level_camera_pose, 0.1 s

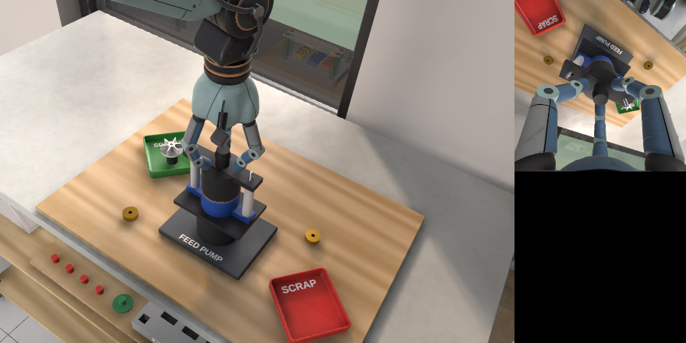R -8 490 515, 0 100 0, -85 0 53, 38, tips 0 -27 146, 23 14 146, -24 13 146. Camera 689, 6 71 70, 100 -9 0
R498622379500600500415500553038t500500500i500500500m500500500

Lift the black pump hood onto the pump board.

R498622379500600500415500553025t500511500i491494500m510495500
